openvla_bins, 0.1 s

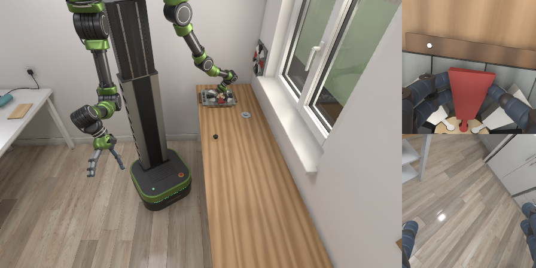R -391 149 920, 14 99 -3, -52 5 -85, 126, tips 0 -75 146, 12 74 147, -12 74 147. L 173 -289 1886, 0 74 68, -99 7 -8, 43, tips 0 32 145, 12 -30 147, -12 -26 146. Base. Camera 1092, 1 -74 -67

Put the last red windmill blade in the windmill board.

128 128 128 128 128 128 255 128 128 128 128 128 128 128 128 128 128 128 128 128 128 128 58 128 128 128 128 128 128 128 128 128 128 128 128
